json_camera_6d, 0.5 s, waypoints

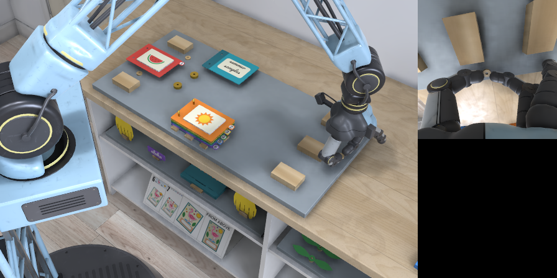R 332 43 1263, 4 67 74, 78 -48 40, 10, tips 0 -19 157, 30 116 164, 0 15 159, -30 116 164. Camera 973, 0 -69 -72
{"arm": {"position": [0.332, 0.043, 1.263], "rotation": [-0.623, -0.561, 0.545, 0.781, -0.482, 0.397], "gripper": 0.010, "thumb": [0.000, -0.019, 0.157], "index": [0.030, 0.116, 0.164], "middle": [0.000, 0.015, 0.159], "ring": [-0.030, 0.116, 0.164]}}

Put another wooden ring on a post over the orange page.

{"arm": {"position": [0.292, -0.012, 1.220], "rotation": [-0.828, -0.405, 0.388, 0.560, -0.627, 0.542], "gripper": 0.000, "thumb": [0.000, -0.016, 0.156], "index": [0.030, 0.101, 0.173], "middle": [0.000, 0.010, 0.157], "ring": [-0.030, 0.100, 0.173]}}
